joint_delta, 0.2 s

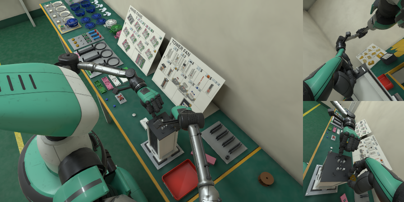R joints 124 60 -109 122 107 -49 -5, 424 -88 249, 0 0 -100, 45 90 0, 9, tips 17 31 124, 27 50 123, 3 60 125, -10 40 59, -21 40 53. L joints 61 61 -65 121 146 -36 -77, 379 0 239, 1 -71 -70, 2 70 -71, 0, tips 21 -44 80, 17 -51 125, 6 -43 75, -10 -40 66, -22 -39 60. Torso joints 247. Base. Camera 117 -419 985, 31 53 -79, 83 -55 -4

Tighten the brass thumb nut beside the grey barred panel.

R535502470520451514603491t499534485i494494497m501480490r500501498l500501499 L501495494497494502502500t500500500i500500499m500500501r500500501l500500500 T499 B500500500
